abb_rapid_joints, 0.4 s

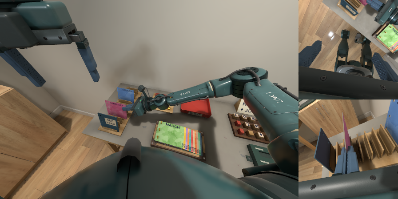R joints 82 29 -115 102 -32 -6 -56, 461 71 104, 29 86 -41, 89 -40 -21, 1. L joints 139 42 -100 114 -47 97 -109, 322 145 399, 0 0 -100, 0 -100 0, 110. Torso joints 400. Base. Head -8 47. Camera 109 -11 528, 68 -10 -73, -14 -99 0
T_ROB_R: MoveAbsJ [81.9,29.4,-114.9,102.2,-32.5,-5.7,-55.8], vmax, fine, tool0;
T_ROB_R: g_MoveTo 1.0;
T_ROB_L: MoveAbsJ [139.1,41.8,-100.1,113.6,-47.5,97.0,-108.6], vmax, fine, tool0;
T_ROB_L: g_MoveTo 110.0;
Set_torso [399.6];
Set_base [0.0,0.0,0.0];
Set_head [-8.0,46.6];

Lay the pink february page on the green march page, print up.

T_ROB_R: MoveAbsJ [84.6,42.6,-116.6,114.0,-34.1,-4.2,-57.2], vmax, fine, tool0;
T_ROB_R: g_MoveTo 0.2;
Set_base [0.0,0.1,0.0];
